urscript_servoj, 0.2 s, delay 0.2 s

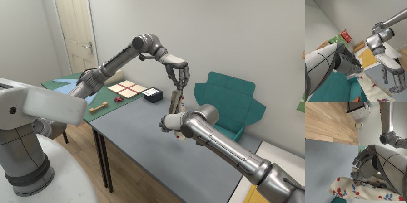R joints 74 49 -60 122 87 -46 -51, 577 47 202, 53 37 -77, -57 82 0, 24, tips 15 31 135, 25 71 135, 7 71 135, -11 72 131. L joints 78 51 -31 99 110 -71 -13, 634 61 398, 6 -34 -94, -16 93 -34, 0, tips 17 -42 135, 25 -54 136, 6 -53 136, -11 -52 131. Torso joints 640. Base. Camera 52 -313 724, 63 58 -51, 68 -73 1
servoj([1.2922, 0.8612, -1.0477, 2.1361, 1.5264, -0.7942, -0.8856]) # right
rq_move(197) # right
set_thumb([0.015, 0.031, 0.135]) # right
set_index([0.025, 0.071, 0.135]) # right
set_middle([0.007, 0.071, 0.135]) # right
set_ring([-0.011, 0.072, 0.131]) # right
servoj([1.3605, 0.8955, -0.5470, 1.7261, 1.9202, -1.2466, -0.2218]) # left
rq_move(255) # left
set_thumb([0.017, -0.042, 0.135]) # left
set_index([0.025, -0.054, 0.136]) # left
set_middle([0.006, -0.053, 0.136]) # left
set_ring([-0.011, -0.052, 0.131]) # left
set_torso([0.640])
set_base([0.000, 0.000, 0.0000])

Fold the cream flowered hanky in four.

servoj([1.3128, 0.8077, -1.0523, 2.0454, 1.5594, -0.8057, -0.9396]) # right
rq_move(196) # right
set_thumb([0.015, 0.030, 0.135]) # right
set_thumb([0.022, -0.077, 0.118]) # left
set_index([0.020, -0.034, 0.126]) # left
set_middle([0.006, -0.041, 0.130]) # left
